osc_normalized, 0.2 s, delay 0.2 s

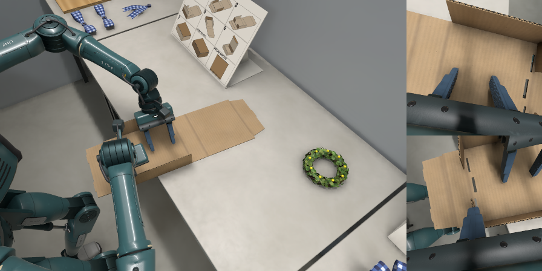R 378 -70 917, 9 41 -91, 99 -11 5, 0. L 504 -14 868, -5 -43 -90, -99 11 0, 60. Base. Camera 338 -531 1616, 31 51 -80, 86 -52 1

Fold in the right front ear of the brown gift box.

[0.000, 0.000, 0.000, 0.000, 0.000, 0.000, 1.00, 0.000, 0.000, 0.000, 0.000, 0.000, 0.000, -0.09, 0.000, 0.000, 0.000]
